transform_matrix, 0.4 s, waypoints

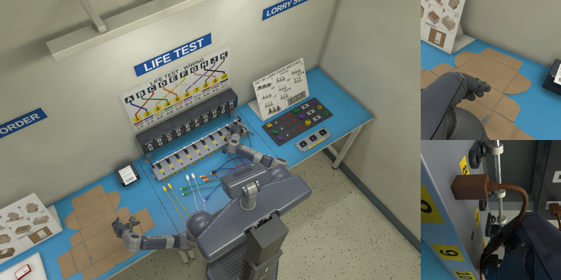R 624 -393 54, 9 -75 -65, 98 -4 18, 1, tips 10 37 123, 18 61 126, 6 45 63, -10 43 56, -22 42 51. L 409 499 180, 49 -42 -77, -65 -76 0, 96, tips 15 12 123, 21 -106 124, 4 -106 125, -13 -107 122, -28 -104 102. Base. Camera -353 357 1855, 48 -25 -84, -53 -85 -5
right matrix: 0.166 0.982 0.086 0.624 0.654 -0.045 -0.755 -0.393 -0.738 0.182 -0.650 0.054; gripper: 0.001; thumb: 0.010 0.037 0.123; index: 0.018 0.061 0.126; middle: 0.006 0.045 0.063; ring: -0.010 0.043 0.056; little: -0.022 0.042 0.051
left matrix: 0.588 -0.646 0.487 0.409 -0.495 -0.764 -0.415 0.499 0.640 0.003 -0.768 0.180; gripper: 0.096; thumb: 0.015 0.012 0.123; index: 0.021 -0.106 0.124; middle: 0.004 -0.106 0.125; ring: -0.013 -0.107 0.122; little: -0.028 -0.104 0.102
base: 0.000 0.000 0.000

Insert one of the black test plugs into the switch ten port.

right matrix: 0.151 0.986 0.074 0.624 0.655 -0.044 -0.754 -0.392 -0.740 0.162 -0.653 0.055; gripper: 0.000; thumb: 0.016 0.051 0.118; index: 0.019 0.042 0.119; middle: 0.006 0.045 0.064; ring: -0.010 0.043 0.057; little: -0.021 0.041 0.051
left matrix: 0.587 -0.646 0.488 0.408 -0.495 -0.764 -0.415 0.500 0.641 0.002 -0.768 0.180
